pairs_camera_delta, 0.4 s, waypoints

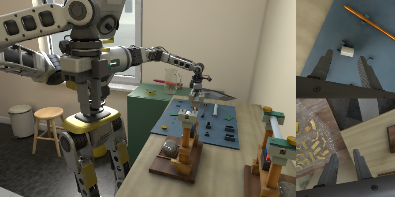R -136 18 499, -2 94 34, 44 -30 85, 29. L 313 -3 1406, -2 89 46, -3 46 -89, 48. Base. Camera 532, 2 -94 -34

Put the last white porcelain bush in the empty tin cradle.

R: position x=+0 y=+0 z=+0 | L: position x=+0 y=+20 z=+7 rotation rx=+0.0 ry=+0.1 rz=-0.1
